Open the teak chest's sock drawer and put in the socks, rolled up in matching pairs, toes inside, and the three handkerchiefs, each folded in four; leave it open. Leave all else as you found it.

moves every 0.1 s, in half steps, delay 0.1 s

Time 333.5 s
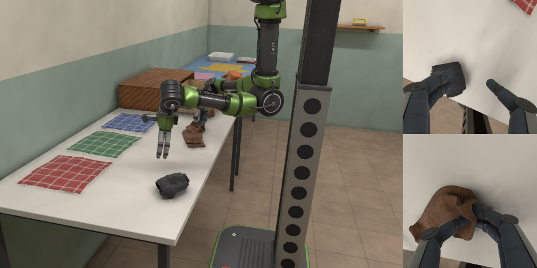C522 R499658669480592467547538579000t500493640i512510644m488509644e576584644 L467629528487599498485500599060t500539646i512462647m488462646e558584540

R498496492503500497500
R498494490511500493500
R498494490513500493500
R499496494511500493500i500481491m500482491
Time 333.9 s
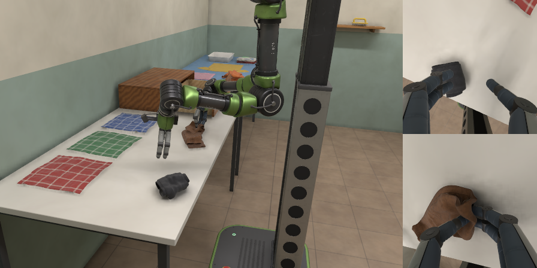C522 R499657668480592466547539579000t500493641i512510644m488509644e576584643 L467629528486599498485500599060t500539646i512462647m488462646e558584540

hold
R500498500
hold
hold
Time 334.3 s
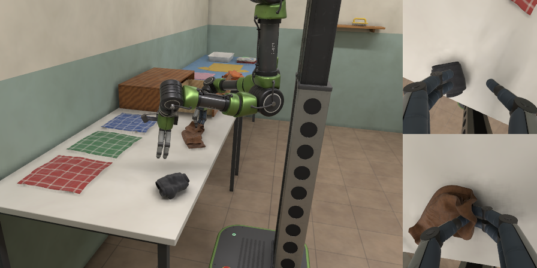C522 R498657667483594471548534581000t500493641i512510644m488509644e577584643 L467629528487599498485500599060t500539646i512462647m488462646e558584540

hold
R502496500504500499500
R502494498507500496500
R502492498513500493500
R501492496516500490500
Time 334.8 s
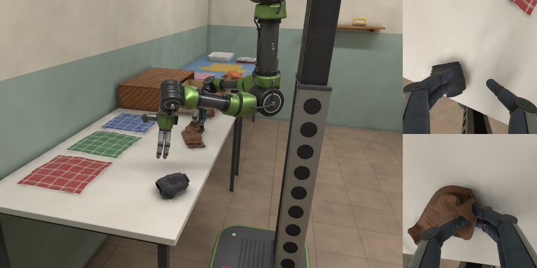C522 R498656667484595473549531582000t500493641i512510644m488509644e578584642 L467629528486599498485500599060t500539646i512462647m488462646e558584540

R502488498520500489500
R501488496524500486500
R500486498526500486500
R500486498526500486500
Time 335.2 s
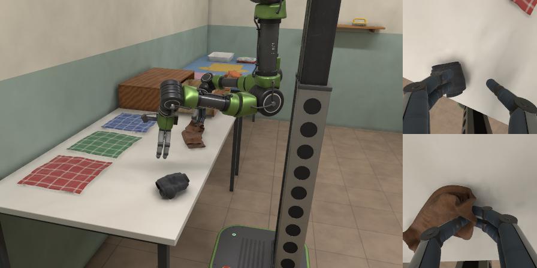C522 R498655667491598485550518585000t500493641i512510644m488509644e580584641 L467629528487599498485500599060t500539646i512462647m488462646e558584540

R500486498526500486500t500520488
R501486496526500486500
R499486496526498486500
R499486494526496486500
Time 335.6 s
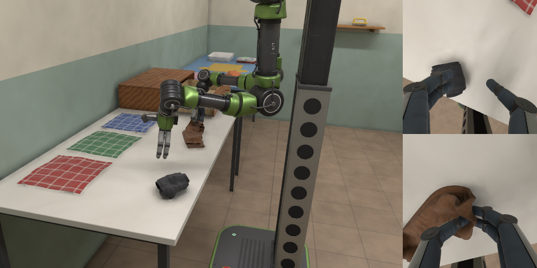C522 R498653667499600499551501586000t500493641i512510644m488509644e582584641 L467629528487599498485500599060t500539646i512462647m488462646e558584540

R499486494526494486500
R498486492526494486500
R498486492526494486500
R498486490524494486500
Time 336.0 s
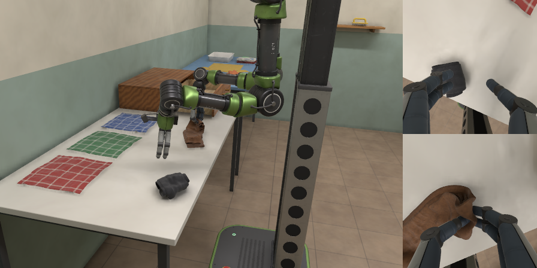C522 R498651666507599514548484586000t500493641i512510644m488509644e582584642 L467629528487599498485500599060t500539646i512462647m488462646e558584540

R498486490526494486500
R498488490526494486500
R498488490526496488500
R496488491526496488500
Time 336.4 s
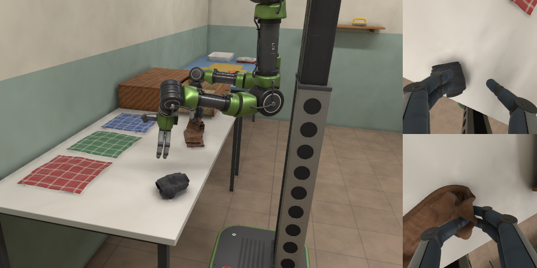C522 R498649665515595529543467584000t500494640i512510644m488509644e581584643 L467629528486599498485500599060t500539646i512462647m488462646e558584540

R498488490524494488500
R498490490526492488500
R499490488526490488500
R497490488526490490500
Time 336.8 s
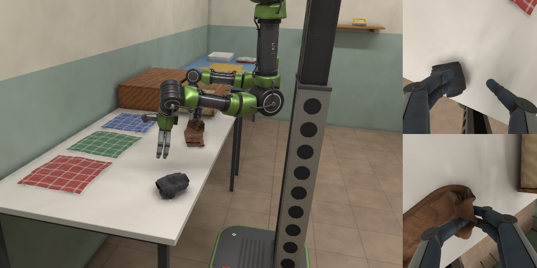C522 R497647664520588544537452580000t500494640i512510644m488509644e579584645 L467629528486599498485500599060t500539646i512462647m488462646e558584540

R497488488524490490500
R499490488524490490500
R499490486524490490500
R499492486526490490500
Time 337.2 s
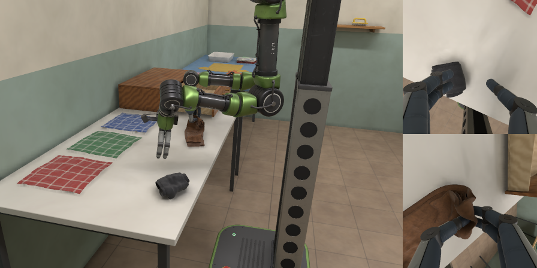C522 R496645662522579557529439574000t500494640i512510644m488509644e576584645 L467629528487599498485500599060t500539646i512462647m488462646e558584540

R497494486526490490500
R497496486526490490500
R499496486524488490500
R499498486525488492500
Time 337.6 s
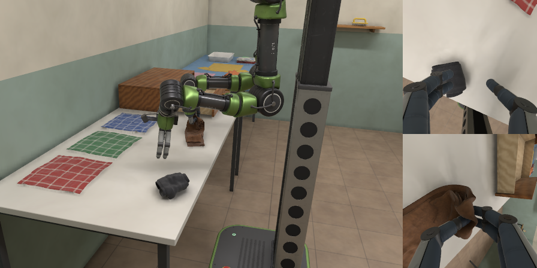C522 R496644660522568570521427565000t500494640i512510644m488509644e572584645 L467629528487599498485500599060t500539646i512462647m488462646e558584540

R499500488525488494500t500519489
R499500488525486494500
R499500486525486494500
R498500484525486494500
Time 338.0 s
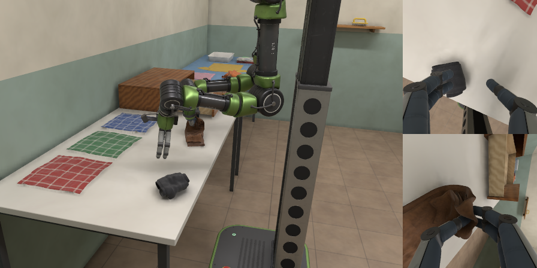C522 R495644658519556581513417554000t500494640i512510644m488509644e570584644 L467629528486599498485500599060t500539646i512462647m488462646e558584540

R498500482525486494500
R498502480523486495500
R499506476520484496500
R498512472516484498500
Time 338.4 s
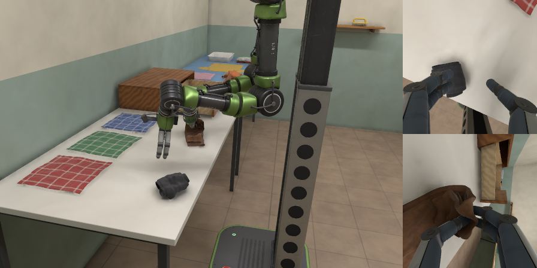C522 R494644655514543589507410543000t500494640i512510644m488509644e567584643 L467629528487599498485500599060t500539646i512462647m488462646e558584540

R498516472510486500500
R499516476506488501500
R500512484
R500506492500496500500
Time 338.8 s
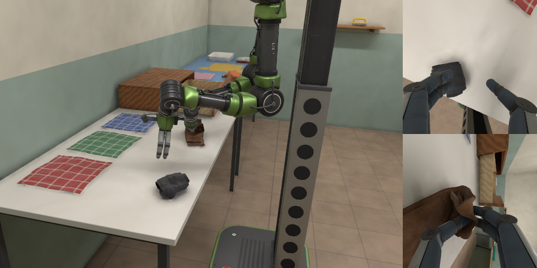C522 R494646651507537593503407537000t500494640i512510644m488509644e565583641 L467629528487599498485500599060t500539646i512462647m488462646e558584540

hold
hold
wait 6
R503504493498500500500
R501508487496500501500
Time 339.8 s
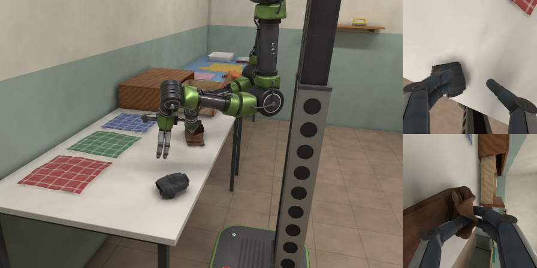C522 R493646650506537593502407537000t500494640i512510644m488509644e565583641 L467629528487599498485500599060t500539646i512462647m488462646e558584540

R500512484494500499500
R500514482494500499500
R500516484490500500500
R500518484486500501500
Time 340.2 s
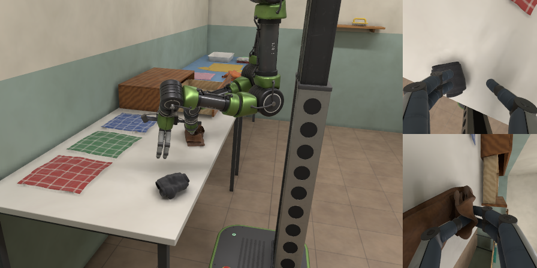C522 R493648648506540592502408540000t500494640i512510644m488509644e564583640 L467629528487599498485500599060t500539646i512462647m488462646e558584540

R501518485484500502500
R501518487482500502500t500519489
R501514487476500501500
R501510487470500503500
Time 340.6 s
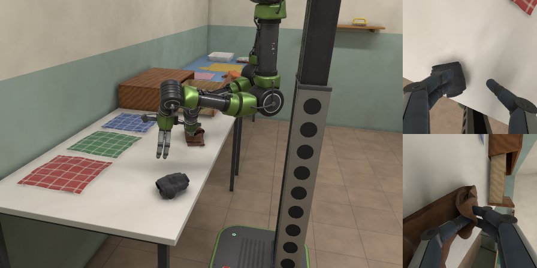C522 R493652645506547588503412547000t500494640i512510644m488509644e564583640 L467629528487599498485500599060t500539646i512462647m488462646e558584540

R502504491470500503500
R503500495472500502500t500518490i500482491m500482491
R502498500476500501500t500515492i500484493m500484493
R502496500476500501500t500514493i500485493m500486493
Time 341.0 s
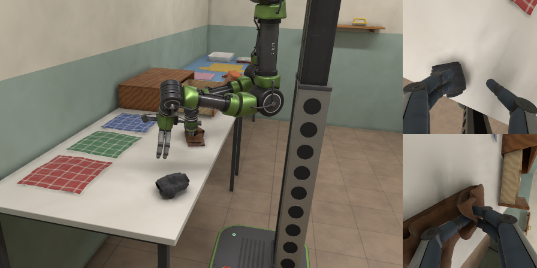C522 R493653643505561579504421561000t500494640i512510644m488509644e568584642 L467629528487599498485500599060t500539646i512462647m488462646e558584540

R502496500478500501500t500509497i500490496m500490496
R502496500476500501500t500498502i500499500m500500499
R502496500474500502500t500490505i500505502m500506502
R502498500470500503500t500487505i500507502m500508502
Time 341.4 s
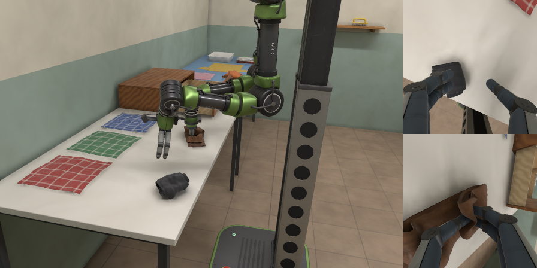C522 R493653642505571570504430571000t500493641i512510645m488510645e571584644 L467629528487599498485500599060t500539646i512462647m488462646e558584540

R500498500468500503500t500488504i500508502m500508502
R500500498466500504500t500493501i500506501
R502500498466500504500t500498500i500503500
R502500498466500502500t500499499i500502499m500502499
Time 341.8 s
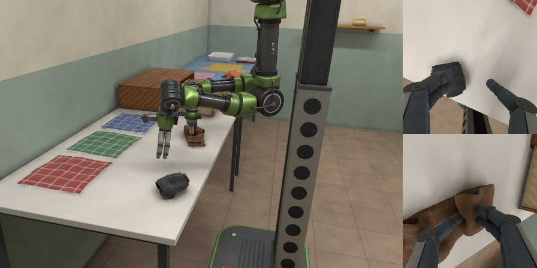C522 R493653642504583556505444583020t500480646i512518647m488517647e575584645 L467629528486599498485500599060t500539646i512462647m488462646e558584540

R502500500464500502500m500501500
R502500502460500503500t500498500i500502500m500502500
R502500502458500503500m500502500
R502498502460500503500
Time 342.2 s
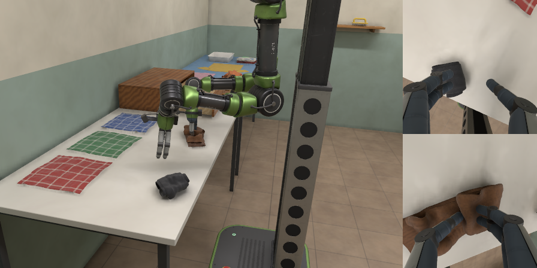C522 R493654641502593537506463593023t500479645i512520646m488519647e578584646 L467629528487599498485500599060t500539646i512462647m488462646e558584540

R502498500472500502500
hold
R502500500
hold
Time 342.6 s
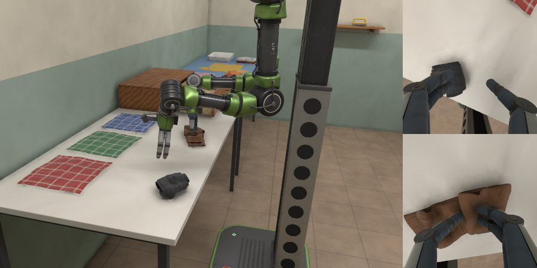C522 R493654641501598519506481598025t500478646i512520647m488521646e579584645 L467629528486599498485500599060t500539646i512462647m488462646e558584540

hold
R501490504496500501500t500499500i500501500m500501500
R501480506492500502500t500498500i500502500m500503500
R502472508490500500500m500502500
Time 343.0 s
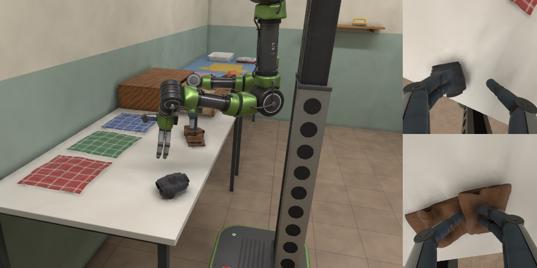C522 R493653641501598518506482598026t500478646i512521647m488521646e579584645 L467629528487599498485500599060t500539646i512462647m488462646e558584540

R504470507490500500500t500497500i500504500m500504500
R503472512490500500500i500503500
R503476514490500500500t500497500i500504500m500503500
R504480516490500500500t500497500i500503500m500503500
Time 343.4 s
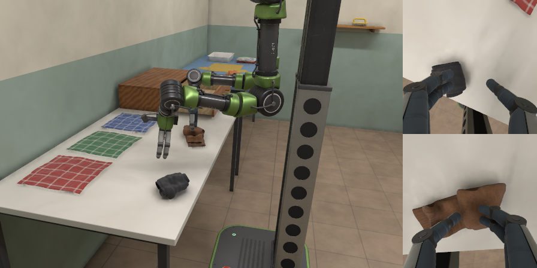C522 R493648642501599512506488599032t500475646i512524647m488525646e579584645 L467629528486599498485500599060t500539646i512462647m488462646e558584540

R502482518490500500500t500496500i500503500m500503500
R502482518490500500500t500496500i500503500m500503500
R502482520490500500500i500503500m500503500
R502480518488500501500t500497500i500504500m500504500
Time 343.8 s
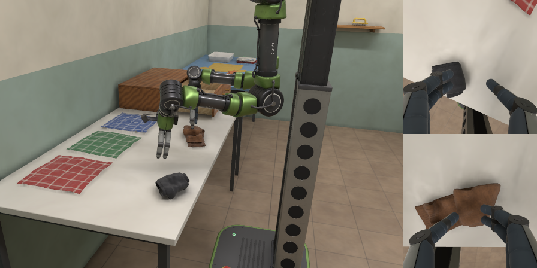C522 R493645645501600506506494600040t500471646i512528647m488528647e579584644 L467629528487599498485500599060t500539646i512462647m488462646e558584540

R504482518490500502500m500503500
R503486512492500502500
hold
hold
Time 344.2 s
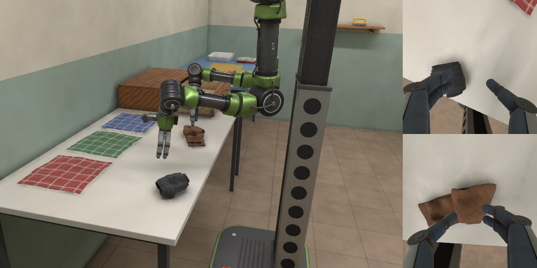C522 R493643648500600500506500600045t500469646i512531647m488531647e578584644 L467629528486599498485500599060t500539646i512462647m488462646e558584540

hold
hold
R504500507498502500500
R505500515494504499500
R506502525488506501500
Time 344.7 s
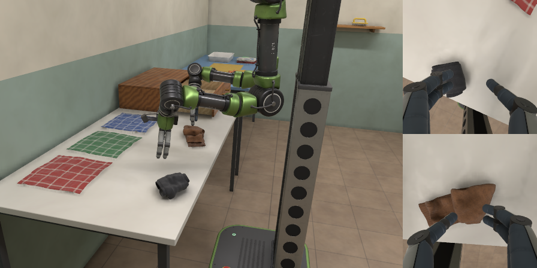C522 R493643648500600499507501600045t500469646i512531647m488531647e578584644 L467629528487599498485500599060t500539646i512462647m488462646e558584540

R508506533484506502500
R506512538480508502500
R508516537478508503500
R508522535476510503500
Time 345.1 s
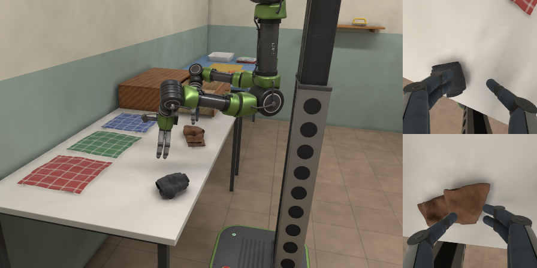C522 R494644653499599490510510599045t500468646i512531647m488531647e577584644 L467629528486599498485500599060t500539646i512462647m488462646e558584540

R509526529478510503500
R507530521478510503500
R503534514482510502500
R502540508492506502500
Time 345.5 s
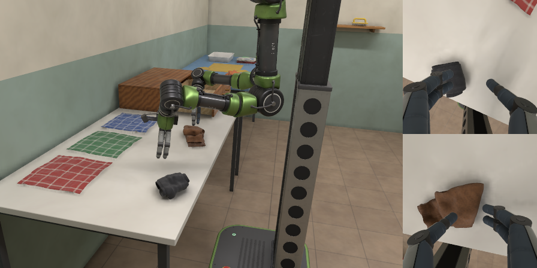C522 R495648658496597477516524596045t500468646i512531647m488531647e574584645 L467629528486599498485500599060t500539646i512462647m488462646e558584540

R502544502502504500500
R502540500508500498500
R502532498508500500500
R502520500506500501500
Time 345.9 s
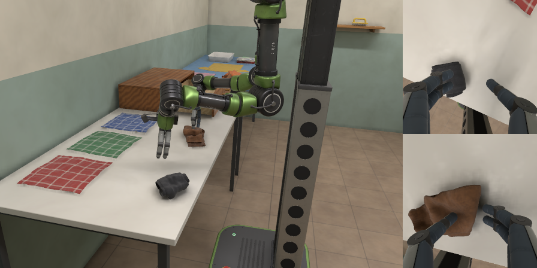C522 R495655658496597476518524595045t500468646i512531647m488531647e573584646 L467629528486599498485500599060t500539646i512462647m488462646e558584540

hold
R502502500502500500500t500499499
hold
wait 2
R502500498498500500500t500502500i500497500m500498500
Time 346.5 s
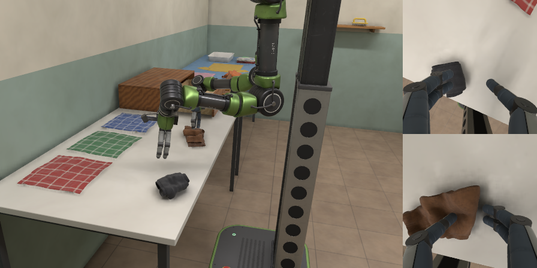C522 R495657658496598478518522596046t500468645i512531647m488531647e573584646 L467629528487599498485500599060t500539646i512462647m488462646e558584540

R501500496496500501500t500510498i500491498m500492498
R501500496494500501500t500504501i500496500m500496500
R501500494492500502500t500504501i500496500m500496500
R501500494492500502500t500503500i500497500m500498500
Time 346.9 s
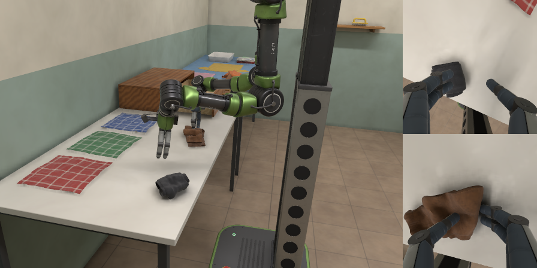C522 R495657657496597476518524595036t500473645i512526646m488526646e573584646 L467629528486599498485500599060t500539646i512462647m488462646e558584540

R501500494492500502500t500516495i500486497m500487497
R501500496492500502500t500528488i500477492m500478493
R501502494492500502500t500529486i500476490m500476491
R501502494488500503500t500522489i500481492m500481493
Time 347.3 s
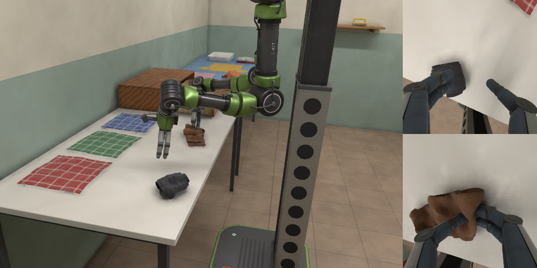C522 R495657656495596472517529594005t500490639i512512643m488513643e572584647 L467629528486599498485500599060t500539646i512462647m488462646e558584540

R501502494486500503500t500516493i500484494m500484494
R501500494482500504500
R501502494480500502500t500517492i500484494
R501500494480500502500t500518491i500483493m500484493
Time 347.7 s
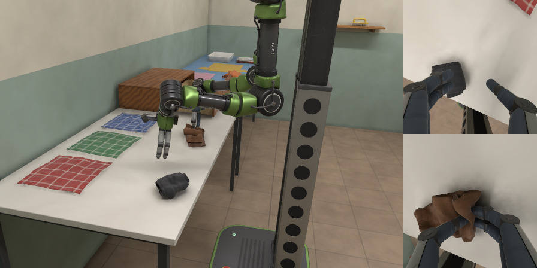C522 R495657655493593464517537591002t500491640i512511643m488511643e571584648 L467629528486599498485500599060t500539646i512462647m488462646e558584540

R501500494482500504500m500483493
R500498492492500502500t500519490i500482492
R500498492504500499500
R500496492514500497500i500482492m500483492
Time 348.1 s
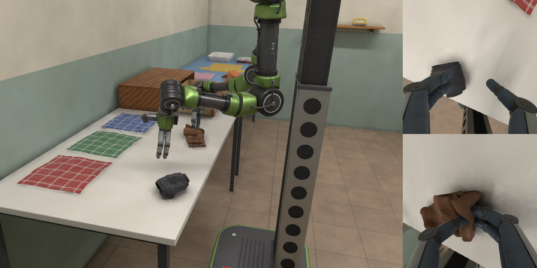C522 R494657654492589456516545588002t500491640i512510644m488510644e568584649 L467629528487599498485500599060t500539646i512462647m488462646e558584540

R500494492520500496500t500520489
R500494492520500498500
R500494492518500498500
R501496494512500499500
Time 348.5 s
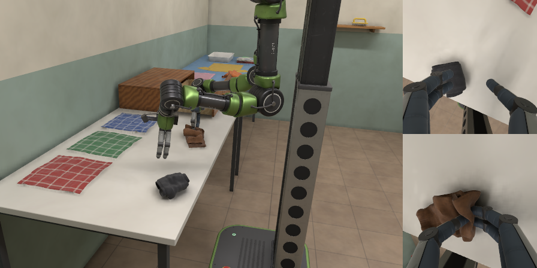C522 R494657653494594466517535592002t500491640i512510644m488510644e571584647 L467629528486599498485500599060t500539646i512462647m488462646e558584540

hold
Rm500482492
Ri500481491
hold
Rt500520489
hold
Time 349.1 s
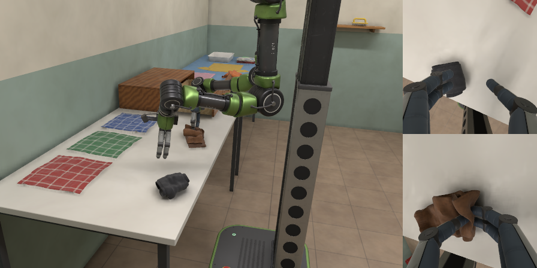C522 R494656652494595469517531593002t500491641i512510644m488510644e573584646 L467629528486599498485500599060t500539646i512462647m488462646e558584540

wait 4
Rt500521489
hold
hold
Rm500481491
Rt500521488i500480491
hold
hold
Ri500480490
R502500500502500500500
R502498500504500499500
R502494500508500498500
R502490498516500496500
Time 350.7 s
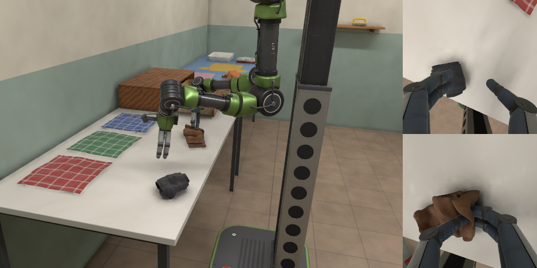C522 R494656653494595471517530594001t500491641i512510645m488510644e573584646 L467629528486599498485500599060t500539646i512462647m488462646e558584540

R500488498521500495500
R501486496526500496500
R501484496530500495500
R501482496532500495500
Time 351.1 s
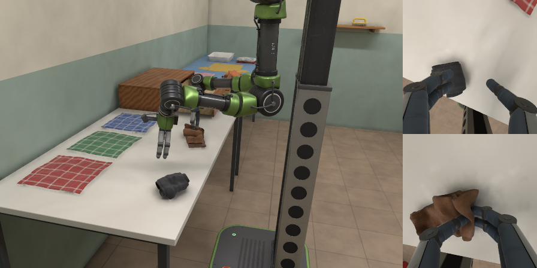C522 R494654652497598482518518597001t500492641i512510645m488510644e575584645 L467629528487599498485500599060t500539646i512462647m488462646e558584540

R501482494534500494500
R501482494532500495500
R500484492532498495500t500521488
R500484492532498495500m500480490
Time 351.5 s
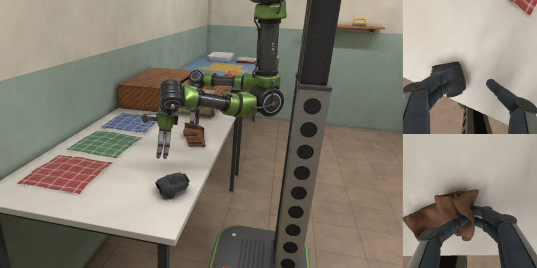C522 R494652652500600501518499598001t500492641i512510645m488510645e579584644 L467629528487599498485500599060t500539646i512462647m488462646e558584540

R500486490532496495500
R502486489532496495500
R501486487532496495500
R503486487534496494500
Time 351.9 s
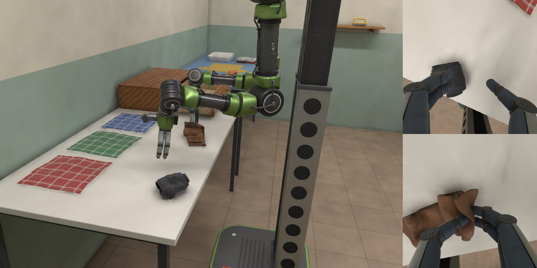C522 R494649651503598520516480597001t500492641i512510645m488511645e580584644 L467629528487599498485500599060t500539646i512462647m488462646e558584540

R501486485534496496500
R501488485532496497500
R501488485532496497500
R503488485532496495500
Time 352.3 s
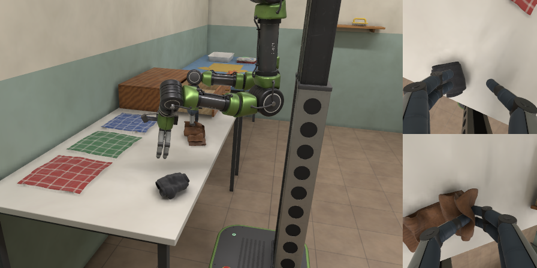C522 R494647649505592538513461591000t500493641i512510645m488511645e580584645 L467629528486599498485500599060t500539646i512462647m488462646e558584540

R502488483532496495500
R504488481532496497500
R504488481532494497500i500479489
R504488481532494497500
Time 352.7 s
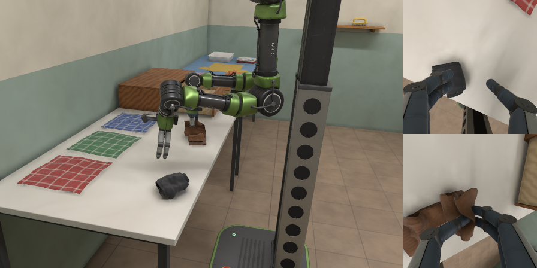C522 R494645646506583555510445583000t500493640i512510645m488511645e577584646 L467629528487599498485500599060t500539646i512462647m488462646e558584540

R505490478532494497500
R505492478532496497500
R505494476532496497500
R505496476532494497500
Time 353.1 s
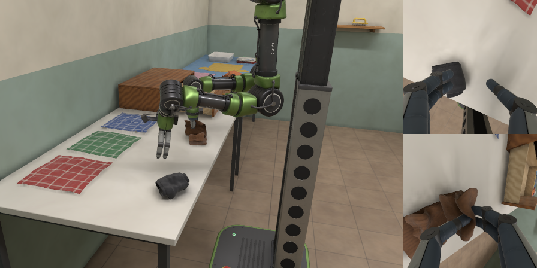C522 R494643643505571570506430571000t500494640i512510645m488511645e574584645 L467629528486599498485500599060t500539646i512462647m488462646e558584540

R504500474533492499500
R506500472533492499500
R506502472533492499500t500519490
R507502468533492499500
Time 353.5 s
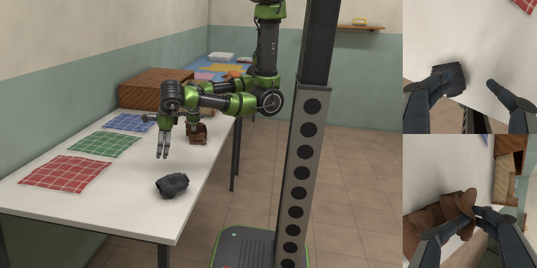C522 R495643639503556583502417556000t500494640i512510645m488511645e570584643 L467629528487599498485500599060t500539646i512462647m488462646e558584540

R506504464531492499500
R509510457525490501500
R510516453518490500500
R511520457513490501500
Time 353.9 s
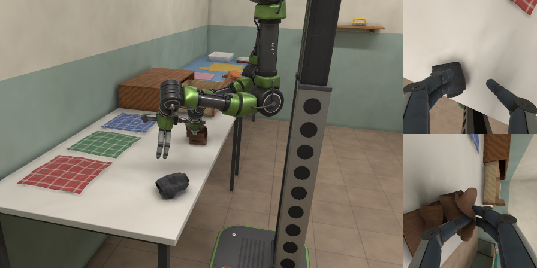C522 R496644633499542591499409542000t500495640i512510646m488511645e565583639 L467629528487599498485500599060t500539646i512462647m488462646e558584540

R509520465506492501500m500478489
R505514478
R504506489500498500500
Ri500478489
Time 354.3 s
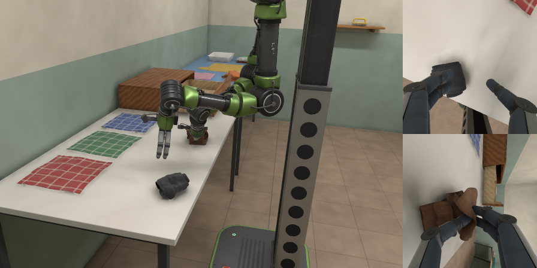C522 R497647627494538593498407537000t500495640i512510646m488511646e562583635 L467629528487599498485500599060t500539646i512462647m488462646e558584540

hold
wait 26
R505508493496500501500
R507516484492500500500
R508524480482500500500
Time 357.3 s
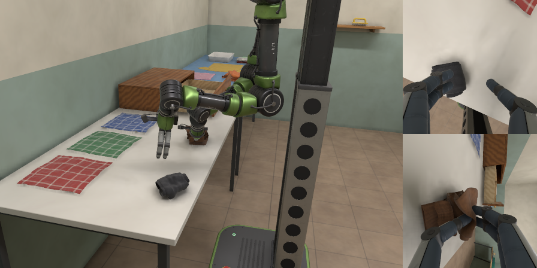C522 R497647627494538592498407538000t500495640i512510646m488511646e562583635 L467629528487599498485500599060t500539646i512462647m488462646e558584540

R506526480473500498500
R505522485467500497500t500519489
R504512489465500498500
R503504493467500499500
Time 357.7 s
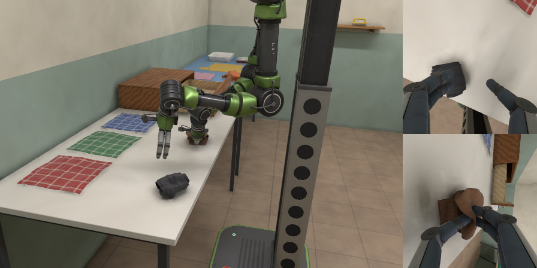C522 R497652623495550587497413549000t500494640i512510646m488511646e563583636 L467629528487599498485500599060t500539646i512462647m488462646e558584540

R503498497469500499500t500517491i500480490m500480490
R502498500471500498500t500513494i500483492m500484493
R502496500471500498500t500511495i500485493m500485493
R502496502471500498500t500507498i500489496m500490496
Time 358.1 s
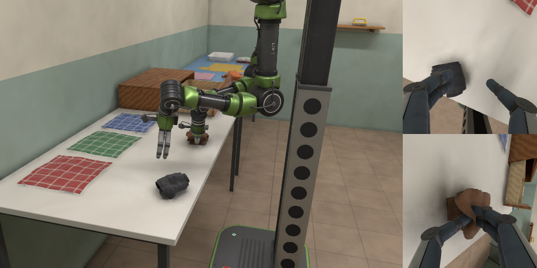C522 R498652622495565576496424565000t500494641i512510646m488511646e568584640 L467629528487599498485500599060t500539646i512462647m488462646e558584540

R502496502471500498500t500496502i500499499m500499499
R502498502467500497500t500489505i500506501m500505501
R502500500460500497500t500488504i500507500m500507501
R502500500454500498500t500487503i500510501m500509501
